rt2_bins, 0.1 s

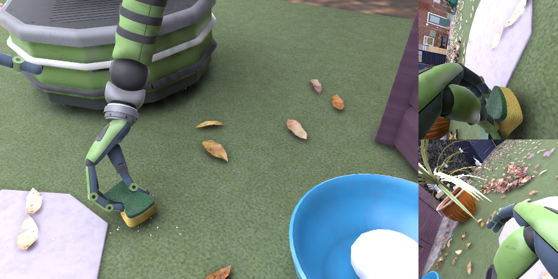R 656 -154 306, 53 74 -41, 79 -61 -8, 118, tips 15 -28 141, 23 110 144, 6 110 144. L 657 -13 44, 54 27 -80, -45 89 0, 42, tips 15 -8 146, 24 -65 145, 6 -64 145. Camera 1163 49 559, -77 16 -61, 22 97 -3

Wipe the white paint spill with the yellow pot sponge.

0 128 128 128 128 128 128 0 128 128 128 128 128 128 128 128 128 138 135 124 128 128 128 198 128 128 128 128 128 128 128 128 128
